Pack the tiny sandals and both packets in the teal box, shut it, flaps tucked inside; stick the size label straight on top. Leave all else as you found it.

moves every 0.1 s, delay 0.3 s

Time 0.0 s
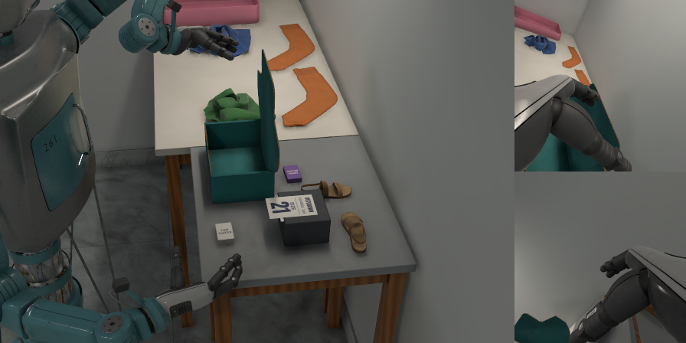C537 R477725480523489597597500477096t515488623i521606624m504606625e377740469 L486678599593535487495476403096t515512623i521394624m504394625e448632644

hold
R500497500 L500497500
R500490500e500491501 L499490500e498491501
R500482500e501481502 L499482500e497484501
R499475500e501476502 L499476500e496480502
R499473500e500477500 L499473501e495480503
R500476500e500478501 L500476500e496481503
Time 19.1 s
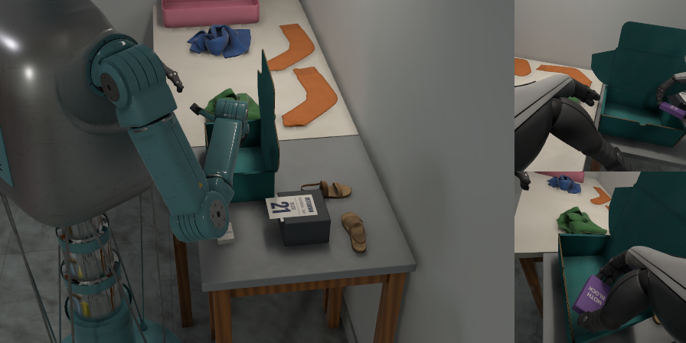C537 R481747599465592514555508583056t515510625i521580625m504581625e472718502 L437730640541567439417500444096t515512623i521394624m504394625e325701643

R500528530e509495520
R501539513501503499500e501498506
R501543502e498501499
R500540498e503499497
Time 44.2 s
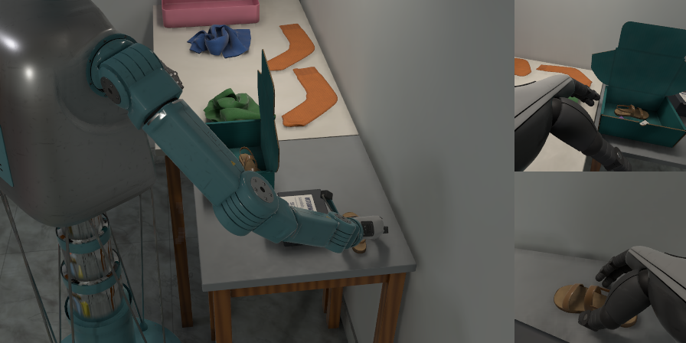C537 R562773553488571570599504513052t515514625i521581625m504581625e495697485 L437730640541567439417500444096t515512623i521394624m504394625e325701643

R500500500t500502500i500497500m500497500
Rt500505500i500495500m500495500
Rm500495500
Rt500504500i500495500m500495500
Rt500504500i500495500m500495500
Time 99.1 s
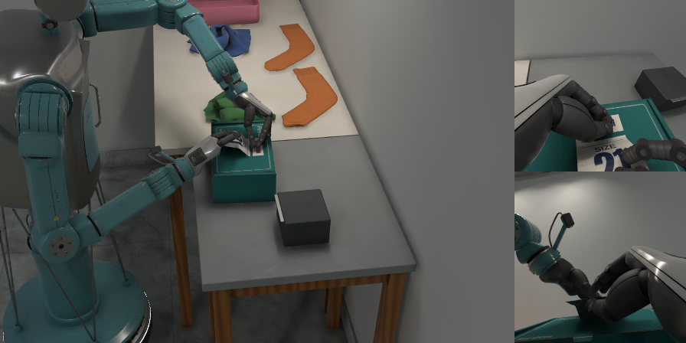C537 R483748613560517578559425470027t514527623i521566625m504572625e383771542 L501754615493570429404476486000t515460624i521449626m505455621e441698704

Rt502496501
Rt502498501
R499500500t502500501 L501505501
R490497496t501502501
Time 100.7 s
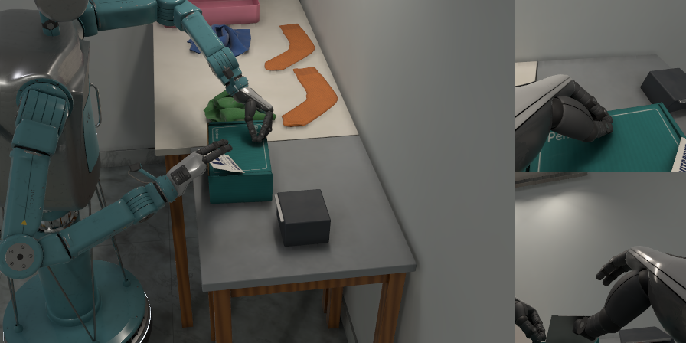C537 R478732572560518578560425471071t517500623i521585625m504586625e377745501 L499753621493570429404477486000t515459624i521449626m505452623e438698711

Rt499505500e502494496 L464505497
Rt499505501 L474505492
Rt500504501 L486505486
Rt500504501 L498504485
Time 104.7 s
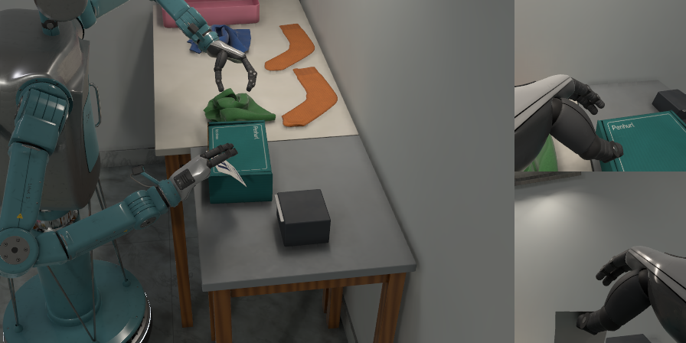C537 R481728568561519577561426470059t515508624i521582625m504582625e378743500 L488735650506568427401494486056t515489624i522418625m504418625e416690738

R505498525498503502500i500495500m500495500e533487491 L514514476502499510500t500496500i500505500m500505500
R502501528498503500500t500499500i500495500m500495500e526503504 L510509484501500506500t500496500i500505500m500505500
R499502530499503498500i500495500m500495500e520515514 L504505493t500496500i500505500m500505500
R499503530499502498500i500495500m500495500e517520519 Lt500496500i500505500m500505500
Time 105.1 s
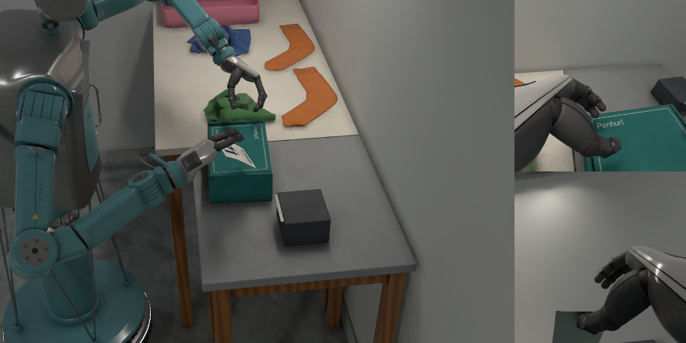C537 R485725577563522575562428470054t515508624i521576625m504577625e390740497 L495742639495570429404478485045t515484624i521423625m504424625e429688725

R499503530499502498500i500495500m500495500 Lt500496500i500505500m500505500
R498504529499503498500i500495500m500495500 Lt500496500i500505500m500505500
R497504528498504498500i500495500m500495500 Lt500496500i500505500m500505500
R497504527498504498500i500495500m500495500 Lt500496500i500505500m500505500
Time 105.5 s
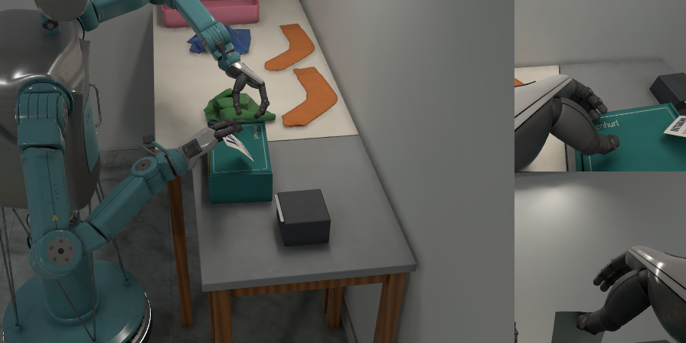C537 R484726589566522572559426469049t515507625i521571625m504571625e397746503 L496743637493570429404476486036t515480624i521429625m504429625e431688723

R497504526497506499500i500495500m500495500 Lt500495500i500505500m500505500
R496505525497507499500i500495500m500495500 Lt500495500i500505500m500505500
R494505524496509499500i500495500m500495500 Lt500495500i500505500m500505500
R494505523496510500500i500495500m500495500 Lt500495500i500505500m500506500
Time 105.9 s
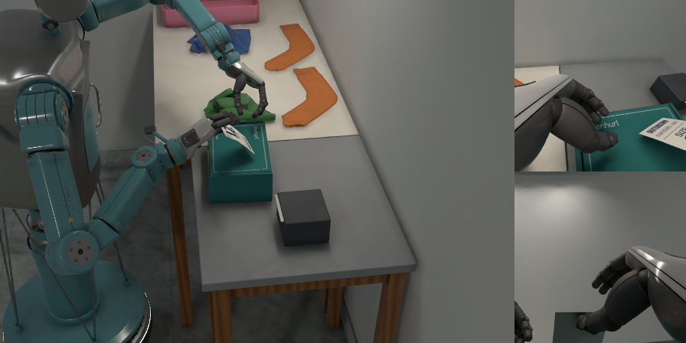C537 R483728602572522566554423467042t516507625i521564625m504565625e402757517 L496743637493570429404476485024t516475625i521435625m504436626e431688723

R495505522496510500500i500495500m500495500 Lt500495500i500505500m500506500
R495505519496509500500i500495500m500495500 Lt499495500i500506500m500506500
R496503514497507500500i500494500m500495500 Lt499495500i500506500m500506500
R497502509498504500500i500494500m500495500 Lt500495500i500506500m500505500
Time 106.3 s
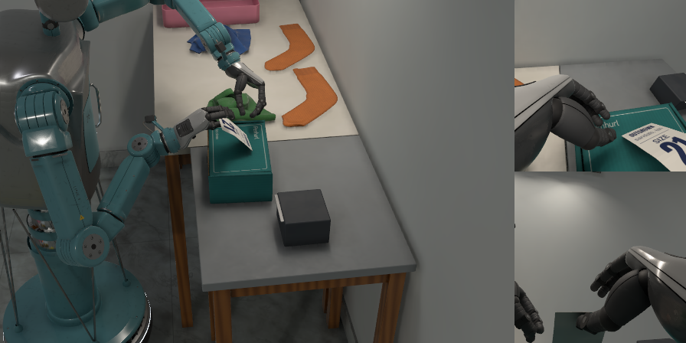C537 R482730610579524556550421464037t516507625i521559626m504559625e403764528 L496743637493570429404476485013t516469625i521441626m504442626e431688723

R499501505t500504500m500497500 Lt500495500i500505500
Rt500509500i500498499m500500499 Lt500495500
Rt500514499i500496497m500499498 Lt500495500
Rt500517498i499493496m500497498 Lt500497499i499503499m500501499
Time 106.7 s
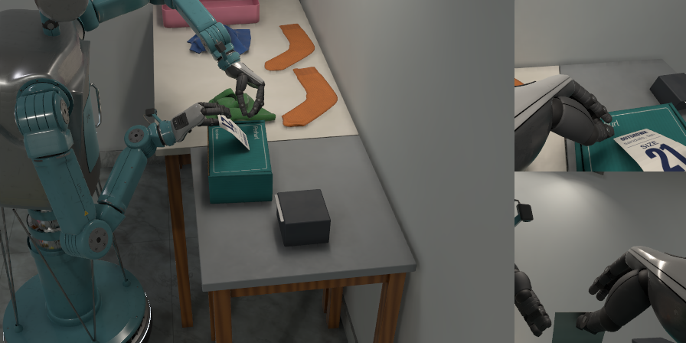C537 R480731615584526548546419463031t516507625i521553626m505553626e402768539 L496743637493570429404476485001t515464625i522447626m504448626e430688723

Rt500514498 Lt501490496i499507497m500504498
Rt501513498i499492498m500493499 Lt502483493i498512495m500506497
Rt501509498i500493498m500493499 Lt503475489i498516492m501508496
Rt500507498i500493498m500493499 Lt502484494i499511495m500504498
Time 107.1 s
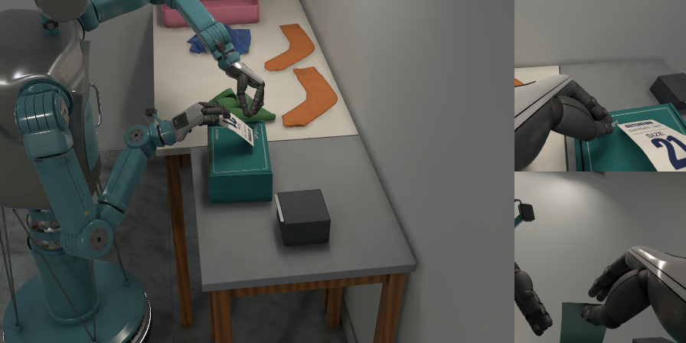C537 R480731615584526548546419463008t516525623i520545622m505551624e402768540 L496743637493570429404476485000t515459624i521450626m504450625e430688723

R500501500t500505500i500496499 Lt502494498i500505498m500501500
R501510499498498500500t500506499m500497500 Lt501500500i499501500m499499501
R502520498496495500500t500509498i499496498 Lm500499500
R502525497495494500500t500510498m500499500 Lt500500499i500502499
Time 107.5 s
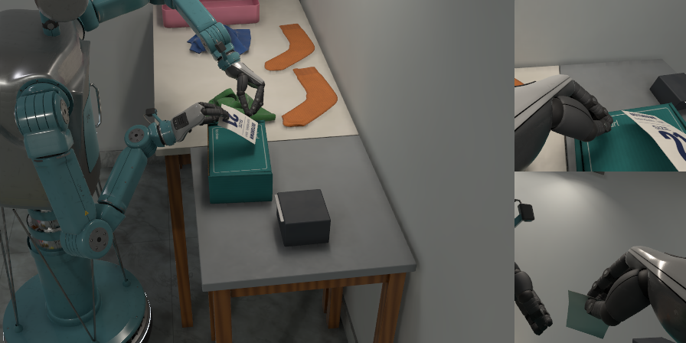C537 R480731615584526548546419463000t516529622i521541622m504544623e402768540 L496743637493570429404476485000t514457623i522450625m504452625e430688723

R501526497496494501500 Lt500499499
R499523498497495504500m500498499
R496519499498498506500t501509498i498495498
R496514500499500509500
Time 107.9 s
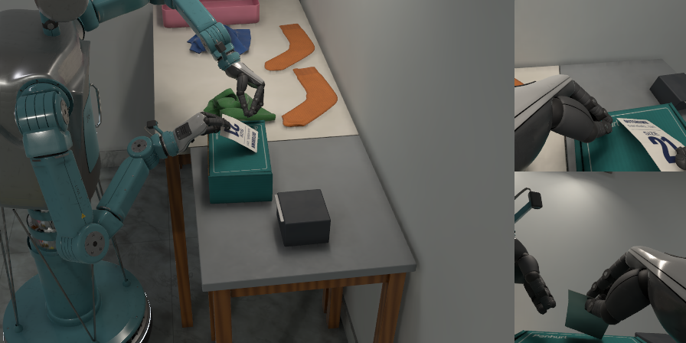C537 R481741614580529552549418472000t516531623i522542622m504544624e401766532 L496743637493570429404476485000t514460624i522451625m504451625e430688723

R498511500500500512500i498494497m501497498
R500508500499500512500
R501507500499500511500t501509497
R501505500499500509500 Li500498500
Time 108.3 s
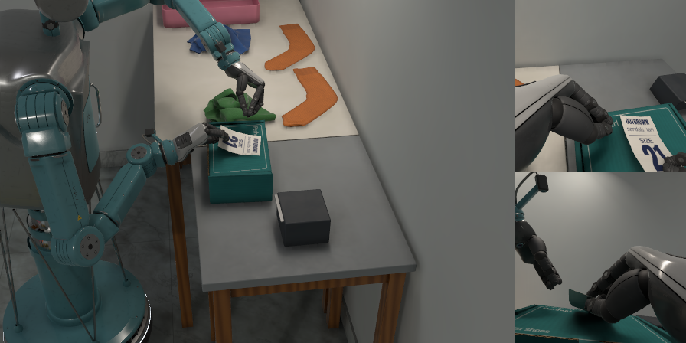C537 R479748614574540553560424474000t516531623i522542623m504544624e399765531 L496743637493570429404476485000t514461624i522452625m504451625e430688723

R500503500500500506500
R500502500500500503500 Lt501497499
hold
hold
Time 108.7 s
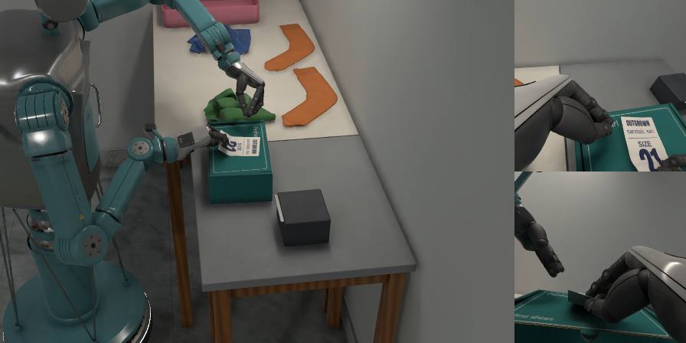C537 R480750614569549553568432475000t516531623i523541622m505544624e401765531 L496743637493570429404476485000t514461624i521452625m504451625e430688723

R500499500498499500500
R501497500496497499500 Lt500498499
R501497500495496499500 Li501498500
R501497501495495499500t502510498i497494497
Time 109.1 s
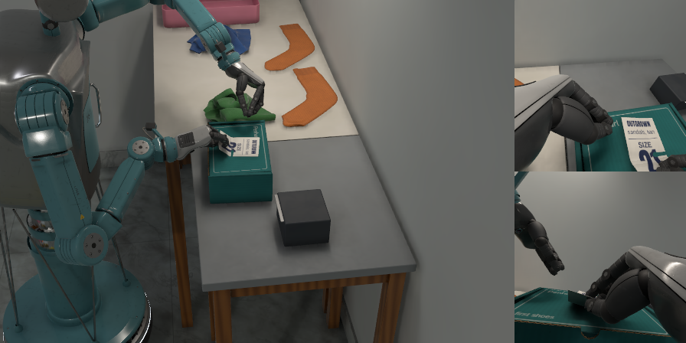C537 R479751614568551553570433475000t516531623i523541622m505544624e401765531 L496743637493570429404476485000t514461624i521452625m504451625e430688723

R500499501495495499500
R500502500495496499500
R500503500496497499500i501495498m500498499
R500503500498497499500 Lt501497499
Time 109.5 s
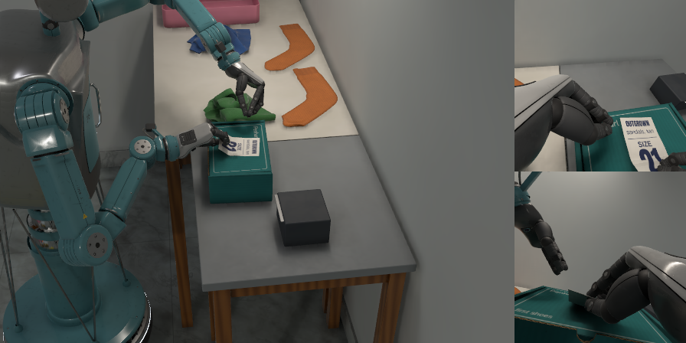C537 R480750615565554553570430485000t516531623i519542623m505543624e405762527 L496743637493570429404476485000t514461623i522452625m504451625e430688723

hold
Rt501510497i499494497
hold
hold
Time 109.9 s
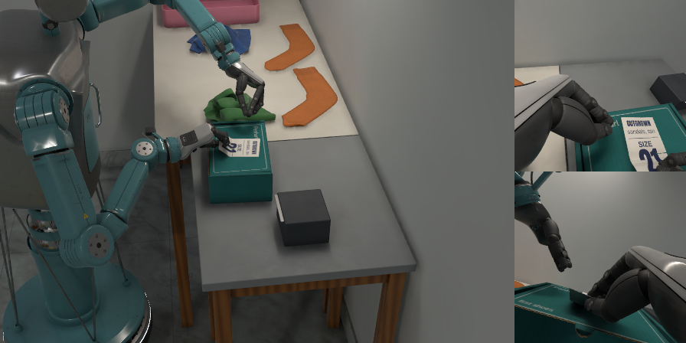C537 R480751614564555554569428491000t517531624i521542623m504543624e406761525 L496743637493570429404476485000t514461623i522452625m504451625e430688723

R500498500500498500500
R500497499500496500500
R500497499500494500500i500496498
R500499499500493500500
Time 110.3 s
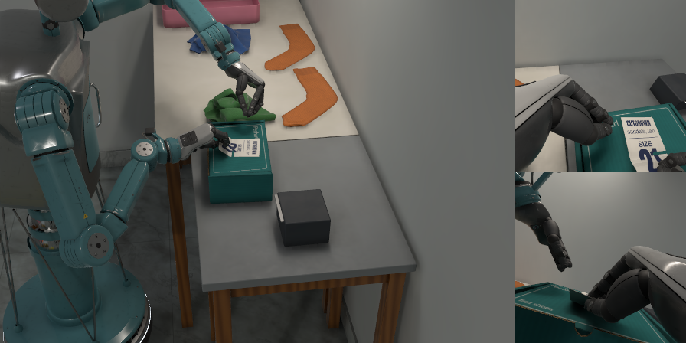C537 R480751615563555554569428492000t516531624i519541622m504543624e406760524 L496743637493570429404476485000t514461623i522452625m504451625e430688723

R501501499500494500500
R501502499
hold
R500501500500499500500
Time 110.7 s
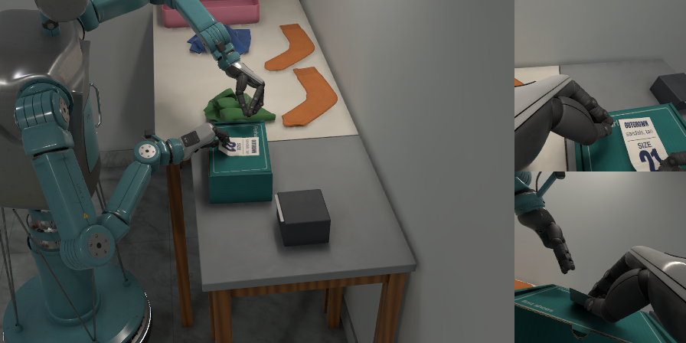C537 R479750614558555560570428498000t516532623i520543623m504543624e408757519 L496743637493570429404476485000t514461623i522452625m504451625e430688723

hold
hold
L503503485499504503500
L507507469497508506500
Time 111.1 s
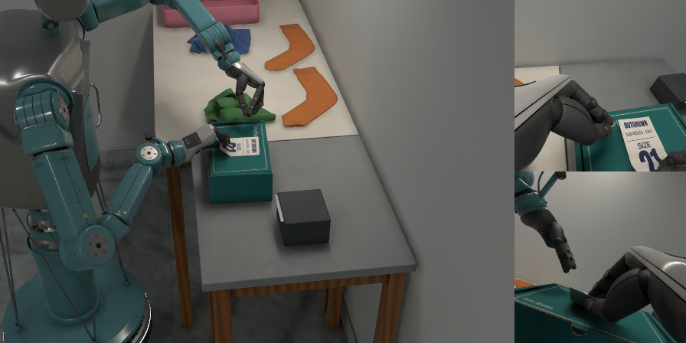C537 R480751614557555560570428499000t516532623i520543623m504543624e408756519 L496743637493570429404476485000t514461623i522452625m504451625e430688723

L509511461497511507500
L508514463497511506500
L504516476497507503500
L502518490
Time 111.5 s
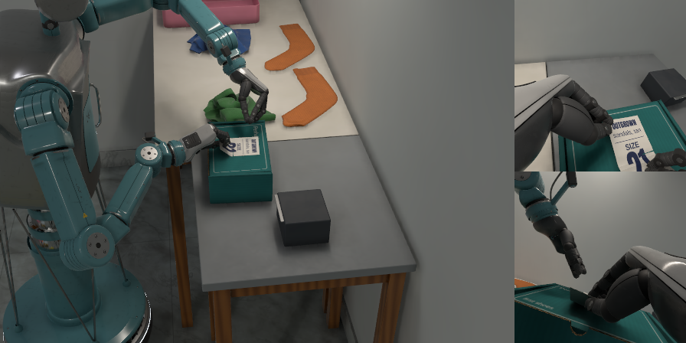C537 R480751614558555560570428499000t516532623i520543623m504543624e408756519 L498745628484567428405470493000t514461623i522452625m504451625e434690718

L501517499
L500515501500500500500
L499511501e501502498
Rt501511497i500493497 L499508499
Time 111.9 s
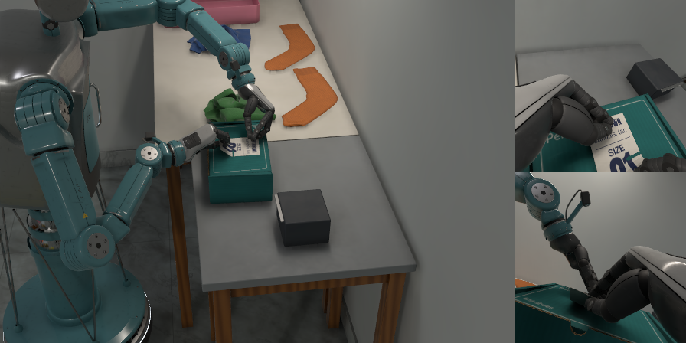C537 R480751614557555560570428499000t516532623i520543623m504543624e408756519 L499752620475564427406466503000t514461623i522452625m504452624e439699708

L500507492i500498500
Ri499492496 L501507483
L499507476
L498506476
